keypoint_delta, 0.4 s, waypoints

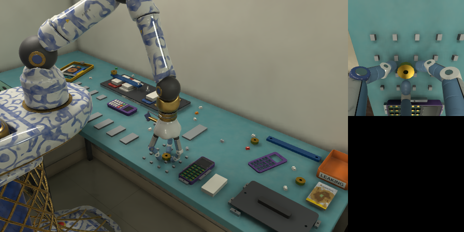R -8 697 912, 0 100 0, 95 0 32, 38, tips 0 -27 147, 23 13 146, -23 13 146. Base. Camera 1516, 1 51 86, 100 -2 0

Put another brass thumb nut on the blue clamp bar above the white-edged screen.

R500501501508499502491499496t500506500i496498500m504498500 B500500500
